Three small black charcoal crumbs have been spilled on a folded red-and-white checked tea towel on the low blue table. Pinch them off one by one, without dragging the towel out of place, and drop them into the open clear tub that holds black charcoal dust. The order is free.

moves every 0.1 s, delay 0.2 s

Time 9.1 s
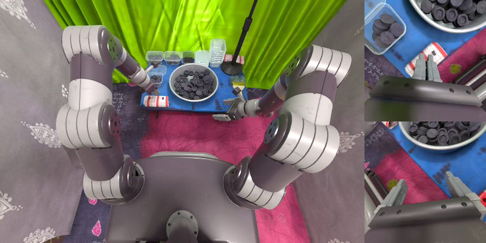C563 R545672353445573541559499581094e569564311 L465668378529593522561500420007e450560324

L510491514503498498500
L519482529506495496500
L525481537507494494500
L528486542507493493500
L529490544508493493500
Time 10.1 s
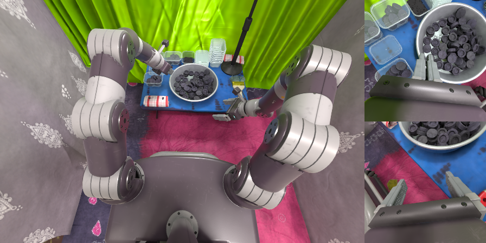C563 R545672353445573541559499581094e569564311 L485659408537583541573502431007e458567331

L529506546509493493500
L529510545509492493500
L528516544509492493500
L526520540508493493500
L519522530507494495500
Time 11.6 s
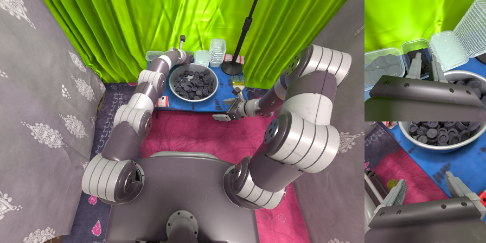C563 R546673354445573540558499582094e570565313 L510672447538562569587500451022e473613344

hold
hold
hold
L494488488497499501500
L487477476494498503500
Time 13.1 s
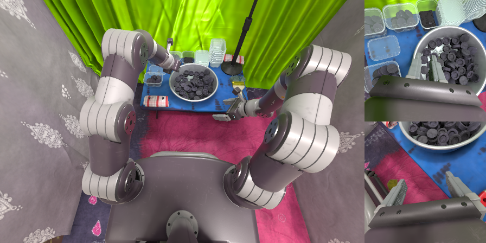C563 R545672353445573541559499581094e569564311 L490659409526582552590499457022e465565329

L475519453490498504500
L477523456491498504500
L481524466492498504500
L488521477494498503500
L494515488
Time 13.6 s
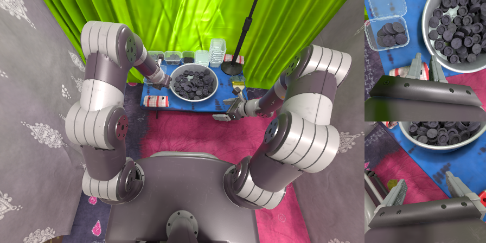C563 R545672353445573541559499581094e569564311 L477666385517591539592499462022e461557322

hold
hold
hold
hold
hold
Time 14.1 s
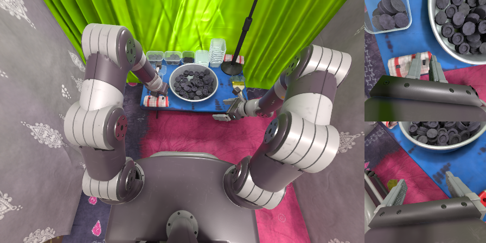C563 R545672353445573541559499581094e569564311 L473671379514593534593500463022e460559323

L499502498
hold
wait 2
L501510499
L501518499499500500500
L501518499
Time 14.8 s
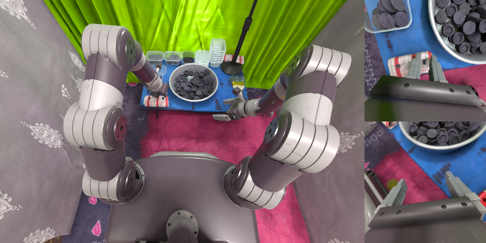C563 R545672353445573541559499581094e569564311 L473671379514593534593500463022e460559323

L500514499
L500508499
hold
L500501499
hold
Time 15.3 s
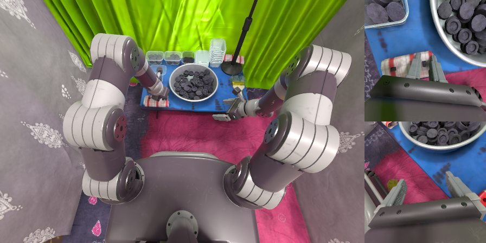C563 R545672353445573541559499581094e569564311 L474679379513593533593500463022e461566325

hold
L500501499500500500497
hold
hold
L499501500501500500497
hold
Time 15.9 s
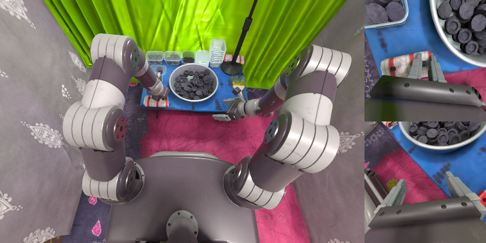C563 R545672353445573541559499581094e569564311 L474679378513593533593500463019e461566325

L500501499500500500497
L500501499
L500501499500500500497
hold
L500501500500500500497
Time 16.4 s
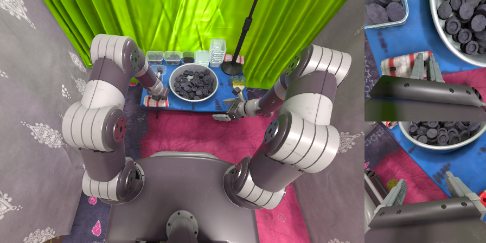C563 R545672353445573541559499581094e569564311 L474679379513593533593500463011e461566324

hold
hold
hold
hold
L499495499
L499487499
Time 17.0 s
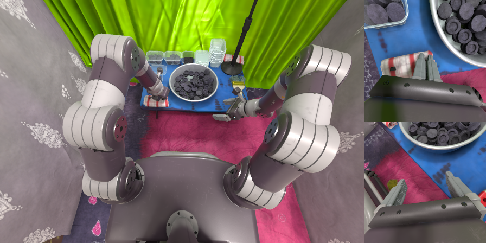C563 R545672353445573541559499581094e569564311 L474679379513593533593500463008e461566325

L500477500
L500473499
L500483498
hold
hold
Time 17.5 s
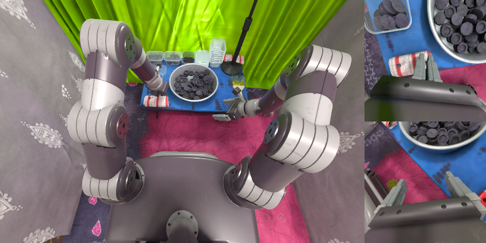C563 R545672353445573541559499581094e569564311 L474668379513593533593500463008e461557323

hold
L507491514504501498500
L514482529507502497500
L519482537508503496500
L522486542509503496500
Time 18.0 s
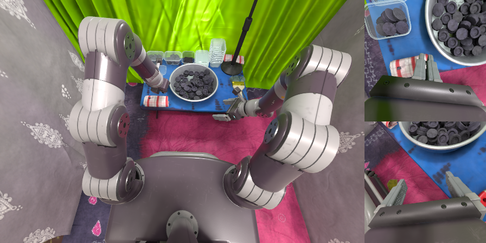C563 R545672353445573541559499581094e569564311 L476665383515592537593500462008e461556323

L523489546510502496500
L524492547510502495500
L524495547510502495500
L524497547510502495500
L524499548510502495500
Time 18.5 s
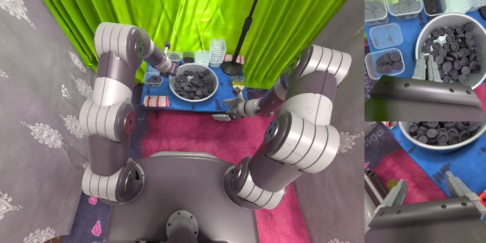C563 R545672353445573541559499581094e569564311 L488659406524584549591499458008e464562328

L524502547510503495500
L524506547510503495500
L524509546511502495500
L523515544511502495500
L521520542510502496500
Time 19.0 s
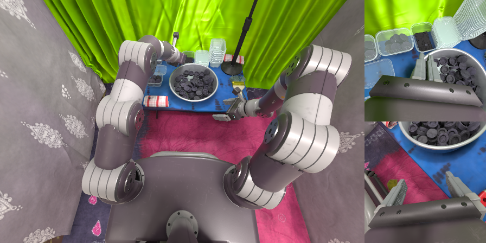C563 R545672353445573541559499581094e569564311 L501661431533572561589499454008e468579338

L515521531508502496500
L510519519507501497500
L504511510
L501505504502500499500
hold
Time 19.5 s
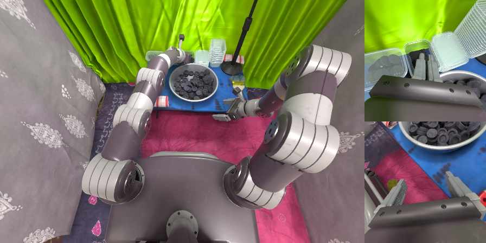C563 R546673354445573540558499582094e570565313 L509671447538561569588500452008e472611344

hold
L500501500501500500500
hold
L500500499
hold
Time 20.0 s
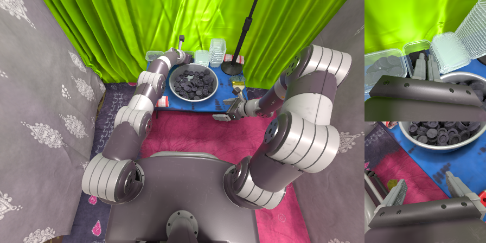C563 R546673354445573540558499582094e570565313 L509672448538560570588500452008e472614344

hold
L500501499500500500515
hold
hold
hold
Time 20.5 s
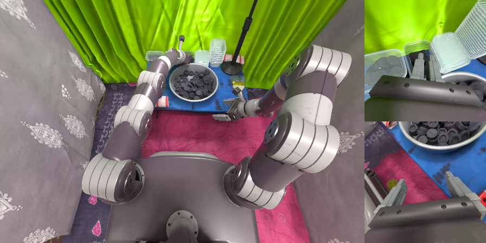C563 R546673354445573540558499582094e570565313 L509672448538560570588500452023e472614344

hold
hold
hold
hold
L499499500
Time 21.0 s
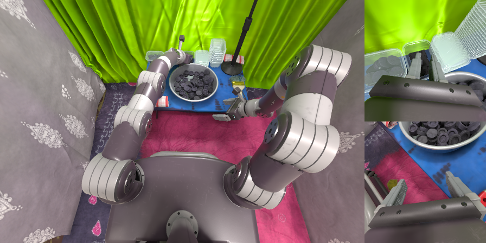C563 R546673354445573540558499582094e570565313 L509672448538560570588500452023e472614344

hold
hold
hold
hold
hold
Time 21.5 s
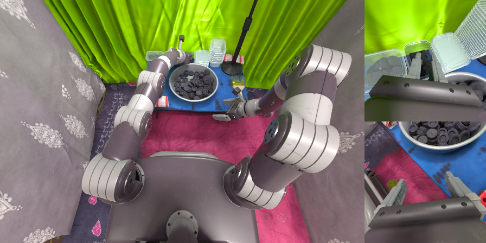C563 R546673354445573540558499582094e570565313 L509671448538560570588500452023e472614344

L491488488497498501500
L480476475493496502500
L471473464491495503500
L466483456490495504500
L463488452490495504500
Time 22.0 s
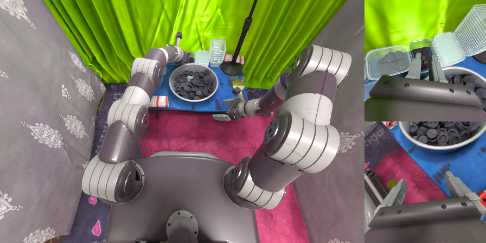C563 R546673354445573540558499582094e570565313 L504665442535565568589499455023e471599343

L462493451489495504500
L462497451489495504500
L462500450490495504500
L462504451490495504500
L462507450489495504500
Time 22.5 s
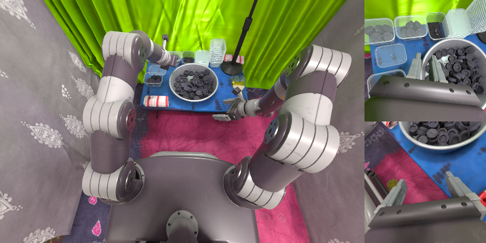C563 R546673354445573540558499582094e570566313 L485659418524578558593498464023e465571333

L462510451489495504500
L463513451489494504500
L464518452490494504500
L466523455490495504500
L473525465492496503500
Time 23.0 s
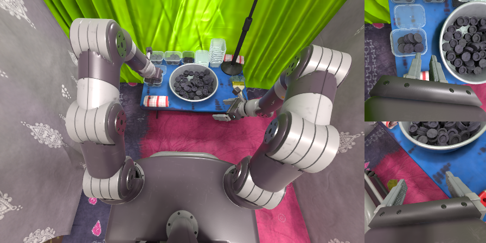C563 R545672353445573541559499581094e569564311 L465661393514588545596499473023e455557324

L482523476494497503500
L491514487
L497507494
L499502497499500500500
L500502498
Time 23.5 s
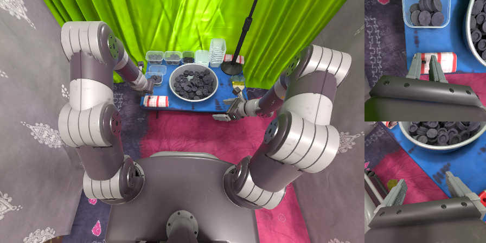C563 R545672353445573541559499581094e569564311 L455670380508593536598500478023e451558323

L500502499
hold
hold
hold
hold
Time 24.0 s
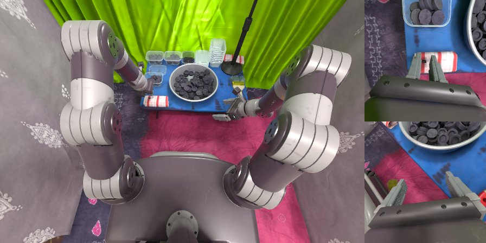C563 R545672353445573541559499581094e569564311 L455671380508593535598500478023e451558324

hold
L500502499
hold
hold
hold
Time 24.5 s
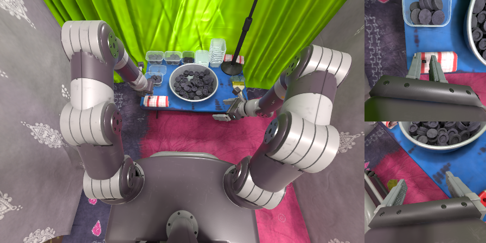C563 R545672353445573541559499581094e569564311 L455671380508593535598500478023e451558324

hold
L500511499
L501520499
L501519499
L500514499
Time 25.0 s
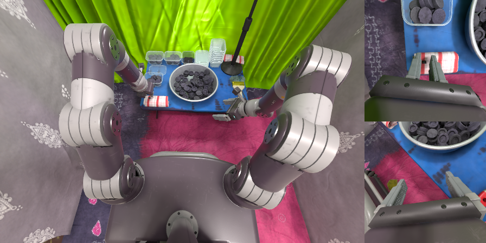C563 R545672353445573541559499581094e569564311 L455674380508593535598500478023e451559324

L500508499
hold
hold
L500501499500500500497
hold
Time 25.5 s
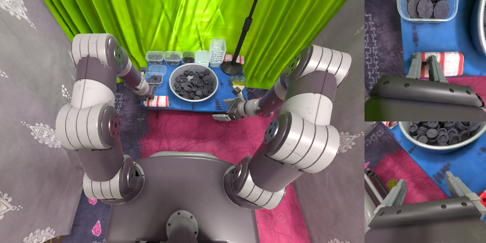C563 R545672353445573541559499581094e569564311 L455678380508593535598500478023e451565325

L500501500500500500497
hold
L500501499500500500497
hold
L500501499501500500497
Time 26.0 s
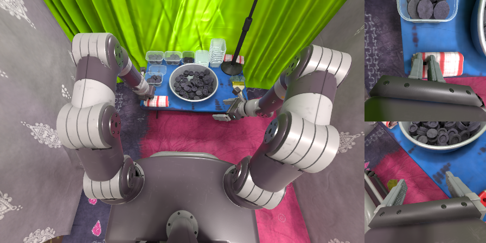C563 R545672353445573541559499581094e569564311 L455678380508593535598500478014e451565325

hold
L499501500500500500497
hold
L500501499
hold
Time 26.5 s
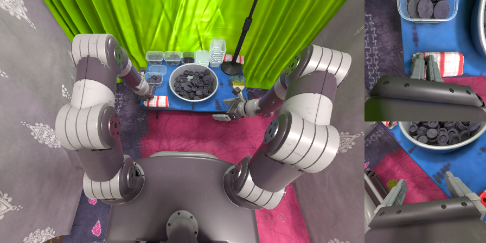C563 R545672353445573541559499581094e569564311 L455678380508593535598500478011e451565325

hold
L500495500
L500486500
L500477499
L500474499
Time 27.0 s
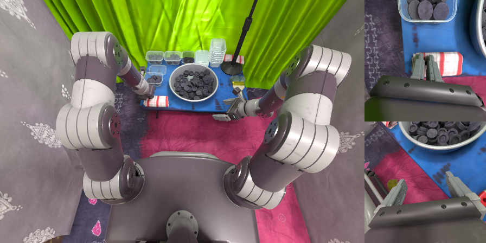C563 R545672353445573541559499581094e569564311 L455676380508593535598500478011e451564325

L500483498
hold
hold
hold
L511492514504501498500
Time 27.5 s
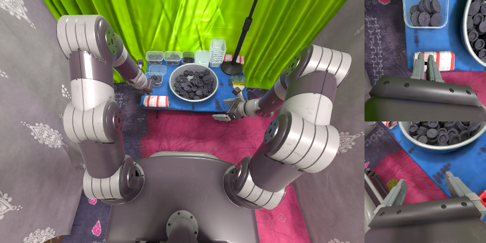C563 R545672353445573541559499581094e569564311 L455667380508593535598500478011e451555323

L522482529507503497500
L529482537509505497500
L533486542509505497500
L535489545510505496500
L536492546510506496500
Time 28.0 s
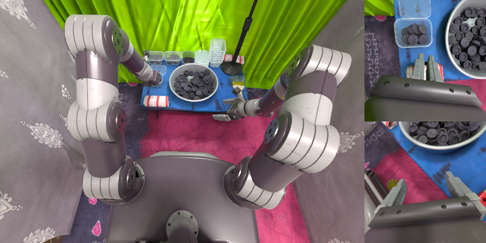C563 R545672353445573541559499581094e569564311 L465661392513589544596499473011e454555324

L536495546510506496500
L536497547511505496500
L537499547511505496500
L536501547511505496500
L536505547511505496500
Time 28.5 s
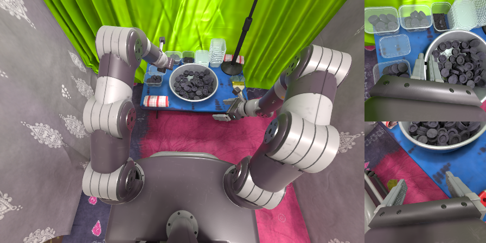C563 R545672353445573541559499581094e569564311 L484659416524579556593498464011e462566332

L536509546511505496500
L535514545511506496500
L532518542510505496500
L524521532509504496500
L515519521507503497500
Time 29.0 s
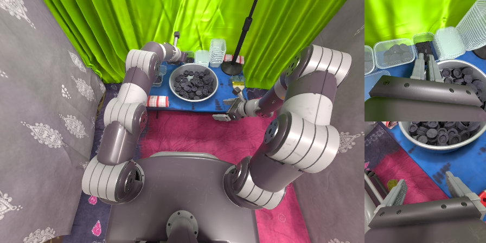C563 R546673354445573540558499582094e570565313 L503665441534567567590499455011e470590342

L507511511
L503505504
L501501501502500499500
hold
hold
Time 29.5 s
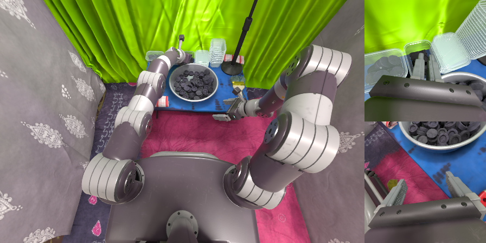C563 R546673354445573540558499582094e570565313 L509672448538561570588500452011e472614344

hold
hold
hold
L499500499500500500513
hold
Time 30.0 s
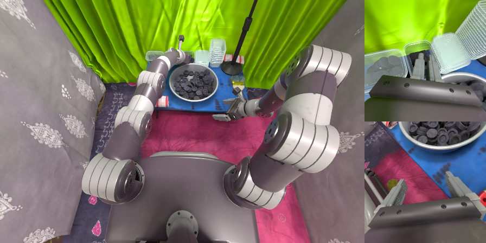C563 R546673354445573540558499582094e570565313 L509672448538560570588500452011e472614344

hold
hold
hold
hold
hold
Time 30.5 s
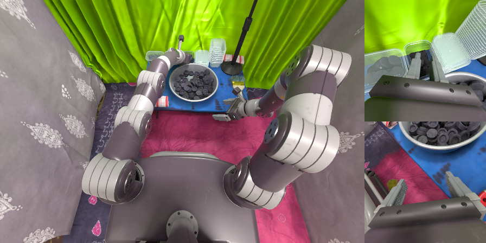C563 R546673354445573540558499582094e570565313 L509672448538560570588500452024e472614344

hold
L500500500
hold
hold
hold
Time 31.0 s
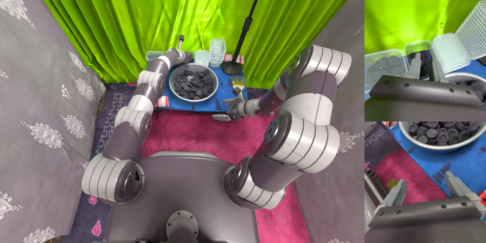C563 R546673354445573540558499582094e570565313 L509671448538560570588500452024e472614344

hold
hold
hold
hold
hold
